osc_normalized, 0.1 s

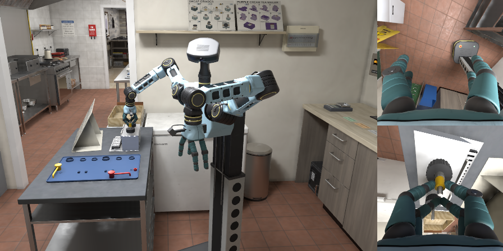R 295 -601 185, -2 -29 -96, 99 -15 2, 13, tips 18 -15 131, 19 14 131, -19 6 128, -19 -6 128. L 346 478 367, 0 0 -100, 0 -100 0, 112, tips 19 66 131, 19 -66 131, -19 -66 131, -19 66 131. Base. Camera 786 1381 820, -40 -86 -31, -91 42 1

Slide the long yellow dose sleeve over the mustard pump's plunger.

[0.000, 0.000, 0.000, 0.000, 0.000, 0.000, 1.00, 0.000, 0.000, 0.000, 0.000, 0.000, 0.000, 0.000, 0.000, 0.000, 0.000, 0.000, 0.000, 0.000, 0.000, 0.000, 0.000, 0.000, 0.000, -1.00, 0.000, 0.000, 0.000, 0.000, 0.000, 0.000, 0.000, 0.000, 0.000, 0.000, 0.000, 0.000, 0.000, 0.000, 0.000]
